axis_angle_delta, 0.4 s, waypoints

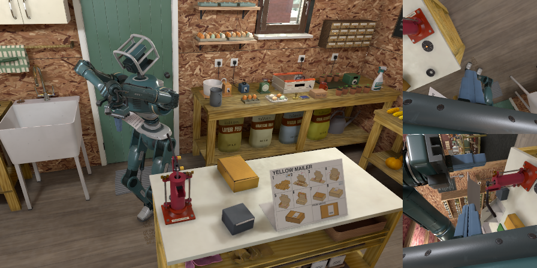R 393 286 461, 20 96 -18, 6 -20 -98, 0. L 487 346 413, 0 0 -100, 26 -97 0, 0. Base. Camera 1222 1380 1090, -70 -51 -50, -60 80 3

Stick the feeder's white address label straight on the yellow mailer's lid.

right position: -0.1 0.2 0.0; rotation: -0.38 0.92 -0.09 0.1
left position: -0.1 0.2 0.0; rotation: -0.94 -0.33 0.05 0.1
base: -0.7 3.1 3.9
